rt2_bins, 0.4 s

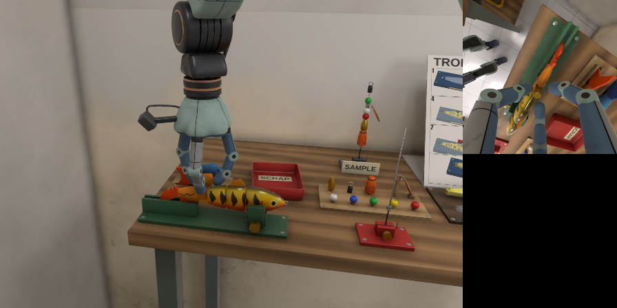R 499 -110 928, 0 0 -100, 65 -76 0, 30, tips 0 -23 147, 20 12 147, -20 11 147. Base. Camera 31 216 1207, 71 -59 -37, -63 -77 2

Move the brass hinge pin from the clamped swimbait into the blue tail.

0 128 128 127 128 128 128 221 128 133 128 124 125 128 132 125 128 128 128 128
